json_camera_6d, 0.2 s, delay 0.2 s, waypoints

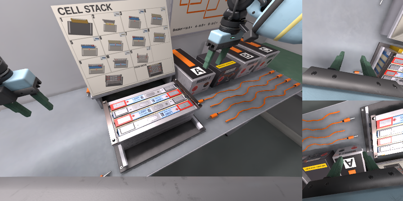R 256 -155 449, 0 64 77, -91 32 -27, 60. L -358 27 342, 0 65 76, 91 -32 27, 50. Base. Head 0 50. Camera 462, 0 -64 -77
{"right": {"position": [0.256, -0.155, 0.449], "rotation": [0.419, 0.699, -0.579, -0.908, 0.321, -0.270], "gripper": 0.060}, "left": {"position": [-0.358, 0.027, 0.342], "rotation": [-0.421, -0.692, 0.586, 0.907, -0.320, 0.273], "gripper": 0.050}, "base": [0.000, 0.000, 0.000], "head": [0.000, 0.873]}

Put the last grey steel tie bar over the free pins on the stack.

{"right": {"position": [0.267, -0.160, 0.448], "rotation": [0.408, 0.702, -0.584, -0.913, 0.318, -0.256], "gripper": 0.060}, "left": {"position": [-0.358, 0.028, 0.342], "rotation": [-0.422, -0.690, 0.588, 0.907, -0.319, 0.276], "gripper": 0.050}, "base": [0.000, 0.000, -0.001], "head": [0.000, 0.872]}
